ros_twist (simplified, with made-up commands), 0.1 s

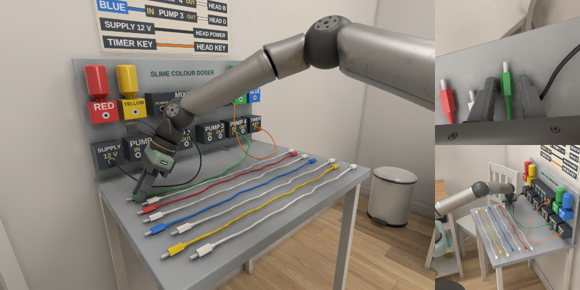R 662 269 16, 11 53 -84, 98 -20 0, 26. Camera 127 422 287, 76 -58 -28, -61 -79 -4

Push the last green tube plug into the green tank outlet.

twist: {linear: {x: 0.000, y: 0.000, z: 0.000}, angular: {x: 0.00, y: 0.00, z: 0.00}}
gripper: {position: 0.000}
